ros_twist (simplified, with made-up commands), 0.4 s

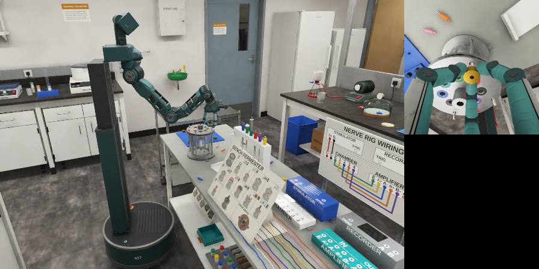R 549 -91 229, 0 0 -100, -69 -72 0, 19, tips 0 -17 152, 15 9 152, -16 10 152. Base. Camera 252 -1790 875, 12 92 -38, 99 -14 -2

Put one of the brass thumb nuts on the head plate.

twist: {linear: {x: 0.001, y: 0.000, z: -0.039}, angular: {x: 0.00, y: 0.00, z: 0.00}}
gripper: {position: 0.004}
thumb: {thumb_x: 0.000, thumb_y: 0.000, thumb_z: 0.000}
index: {index_x: 0.000, index_y: 0.000, index_z: 0.000}
middle: {middle_x: 0.000, middle_y: 0.000, middle_z: 0.000}
cmd_vel: {linear: {x: 0.000, y: 0.000}, angular: {z: 0.000}}
